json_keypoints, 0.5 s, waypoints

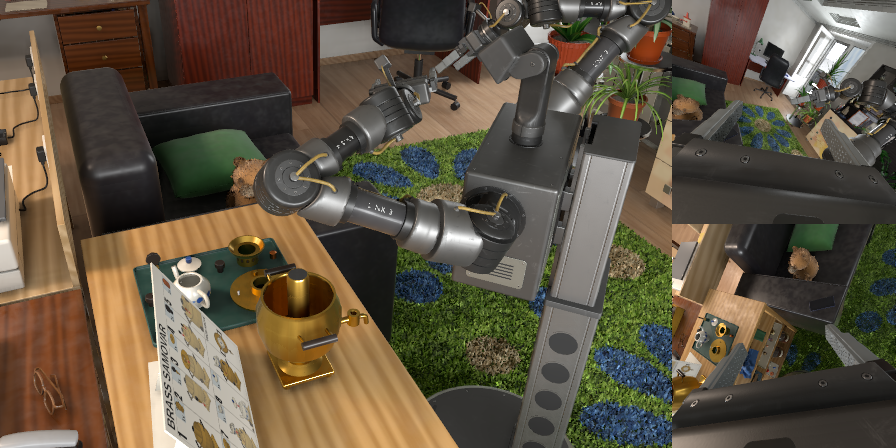R 317 -393 413, 68 6 -73, -17 -95 -24, 110. L 331 -45 504, 25 -97 -7, -93 -26 28, 110. Base. Camera -91 1336 1094, 32 -76 -56, -92 -39 1
{"right": {"points": [235.8, -400.6, 500.7, 328.6, -331.0, 428.7, 305.9, -455.0, 397.0]}, "left": {"points": [301.2, 70.9, 512.6, 270.8, -61.8, 522.2, 391.1, -28.3, 486.3]}, "base": [0.0, 0.0, 0.000]}

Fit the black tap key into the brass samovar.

{"right": {"points": [235.9, -400.9, 500.5, 328.7, -331.3, 428.6, 306.0, -455.4, 396.8]}, "left": {"points": [301.3, 70.6, 512.6, 270.9, -62.1, 522.2, 391.3, -28.6, 486.3]}, "base": [0.0, 0.0, 0.314]}
